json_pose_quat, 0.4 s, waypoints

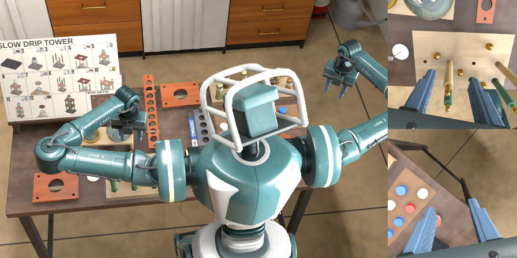R 438 -418 220, -1 0 -100, -58 -81 0, 44. L 325 317 204, 0 0 -100, -19 -98 0, 46. Base. Camera -739 279 1708, 58 -9 -81, -12 -99 3
{"right": {"position": [0.438, -0.418, 0.220], "rotation": [0.001, 0.953, -0.304, -0.003], "gripper": 0.044}, "left": {"position": [0.325, 0.317, 0.204], "rotation": [0.001, 0.995, -0.097, -0.001], "gripper": 0.046}, "base": [0.000, 0.000, 0.000]}

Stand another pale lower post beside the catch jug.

{"left": {"position": [0.288, 0.324, 0.177], "rotation": [0.001, 0.995, -0.097, -0.002]}}
